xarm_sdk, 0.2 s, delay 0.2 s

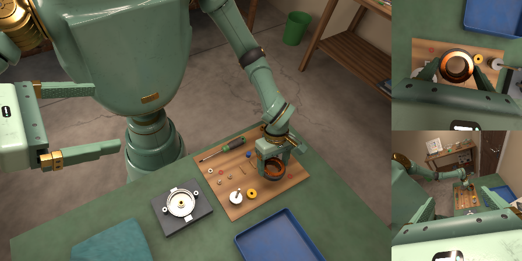R 415 -146 535, -3 91 -41, 100 2 -3, 110. L 491 264 112, 33 -3 -94, -9 -100 0, 80. Base. Camera 683 -125 820, -50 27 -82, 48 88 0
right.set_servo_cartesian([415.2, -145.9, 535.4, -175.6, -66.0, 87.3])
right.set_gripper_position(850)
left.set_servo_cartesian([491.3, 264.5, 112.4, -179.7, -19.3, -5.3])
left.set_gripper_position(615)
base.move(0.0, 0.0, 0.0)

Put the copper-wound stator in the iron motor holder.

right.set_servo_cartesian([415.0, -146.3, 535.1, -175.7, -65.9, 87.3])
left.set_servo_cartesian([484.8, 231.7, 178.9, -179.7, -19.7, -8.4])
left.set_gripper_position(537)
